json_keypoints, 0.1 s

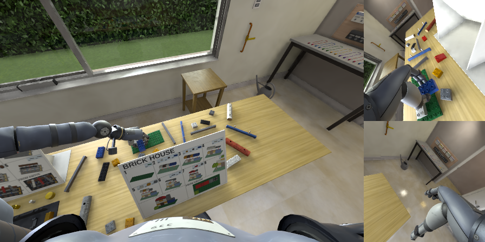R 477 -698 487, 0 0 -100, 69 -72 0, 96, tips 15 -12 123, 21 106 124, 4 106 125, -13 107 122, -28 104 102. L 451 221 80, 0 -1 -100, -44 90 -1, 25, tips 13 -27 124, 21 -67 125, 5 -67 125, -10 -43 56, -22 -41 51. Base. Head 0 52. Camera 126 0 698, 62 0 -78, 0 -100 0
{"right": {"points": [477.0, -697.2, 606.7, 436.8, -655.9, 486.5, 517.2, -739.5, 486.9], "thumb": [15.0, -12.0, 123.1], "index": [21.1, 105.7, 124.2], "middle": [4.0, 106.2, 125.3], "ring": [-12.5, 106.7, 121.6], "little": [-28.1, 104.4, 102.2]}, "left": {"points": [451.2, 221.7, 199.8, 441.5, 240.7, 79.6, 461.2, 200.4, 80.1], "thumb": [12.7, -26.9, 123.7], "index": [20.8, -66.7, 125.2], "middle": [4.7, -66.9, 124.7], "ring": [-9.8, -43.0, 55.8], "little": [-21.6, -41.4, 51.2]}, "base": [0.0, 0.0, 0.000], "head": [0.001, 0.900]}

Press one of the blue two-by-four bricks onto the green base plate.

{"right": {"points": [477.0, -697.4, 606.4, 436.8, -656.1, 486.3, 517.2, -739.8, 486.6]}, "left": {"points": [451.1, 221.6, 199.7, 444.6, 234.2, 79.6, 457.9, 207.0, 79.8], "thumb": [17.7, -69.0, 102.9], "index": [20.0, -41.9, 115.3], "middle": [5.0, -45.1, 114.7], "ring": [-9.9, -43.3, 55.6], "little": [-21.2, -41.5, 51.2]}}
